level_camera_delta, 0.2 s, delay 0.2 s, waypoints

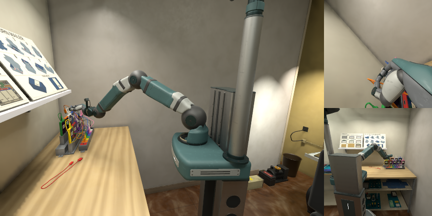R -609 232 1022, -98 7 -21, -21 -3 98, 0, tips 18 39 107, 19 50 108, 7 45 63. Base. Camera 501, 1 20 98, 100 -3 0

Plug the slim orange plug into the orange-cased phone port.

R500500500500500500500t501509495i502492495m500500500 B500500499
